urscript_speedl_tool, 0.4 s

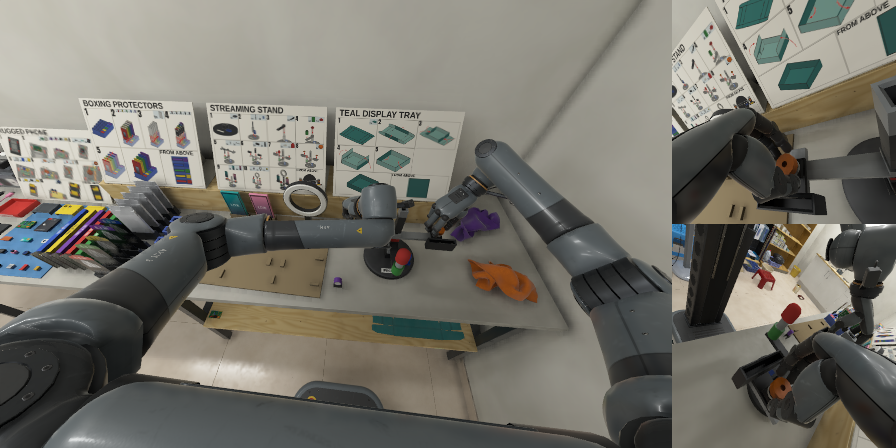R 317 529 423, -1 100 0, -93 -1 -37, 31, tips 17 23 123, 26 71 125, 6 70 124, -13 40 66. L 68 529 444, 0 100 0, 37 0 -93, 31, tips 17 -23 124, 26 -71 125, 6 -70 125, -13 -40 67. Head 6 50. Camera 708, 0 77 64, 100 0 0

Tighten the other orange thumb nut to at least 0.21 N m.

speedl(in_tool([0.000, 0.000, 0.000, 0.02, 0.00, 0.04]), a=5) # right
rq_move(186) # right
set_thumb([0.000, 0.010, 0.000]) # right
set_index([0.000, -0.010, 0.000]) # right
set_middle([0.000, -0.010, 0.000]) # right
set_ring([0.000, 0.000, 0.000]) # right
speedl(in_tool([0.001, -0.001, 0.000, 0.00, 0.01, 0.02]), a=5) # left
rq_move(189) # left
set_thumb([-0.002, -0.013, 0.000]) # left
set_index([-0.002, 0.015, 0.000]) # left
set_middle([0.000, 0.010, 0.000]) # left
set_ring([0.000, 0.000, 0.000]) # left
set_head([0.00, 0.00])
